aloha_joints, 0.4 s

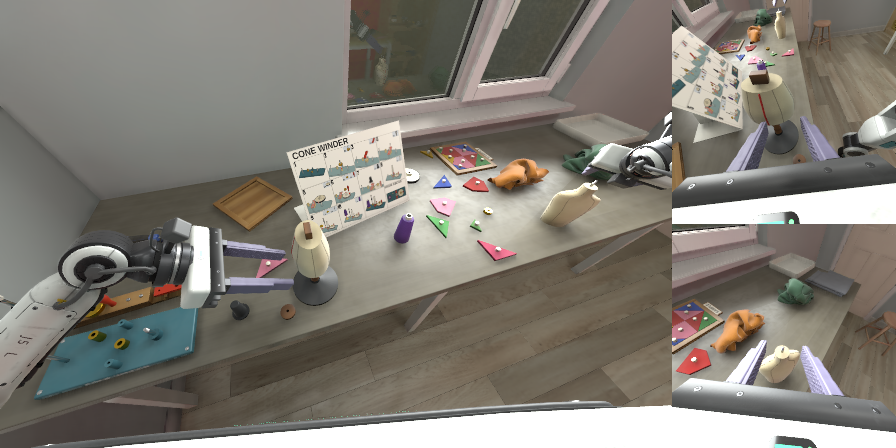R joints 68 70 -70 58 -135 46 53, 595 -759 984, 54 -58 -61, -73 -68 1, 64. L joints 10 48 -18 130 -101 65 -30, 385 91 949, 24 -75 -61, -95 -30 -1, 60. Torso joints 386. Base. Camera 148 -5 1352, 66 -4 -75, -6 -100 0
[0.180, 0.845, -0.321, 2.267, -1.762, 1.136, -0.521, 0.47, 1.185, 1.215, -1.226, 1.017, -2.362, 0.798, 0.920, 0.50, 0.386, 0.000, 0.000, 0.000]

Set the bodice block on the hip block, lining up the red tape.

[-0.270, 0.876, -0.211, 2.209, -1.731, 0.805, -0.838, 0.47, 1.186, 1.213, -1.226, 1.015, -2.363, 0.799, 0.920, 0.50, 0.386, 0.000, 0.000, 0.000]
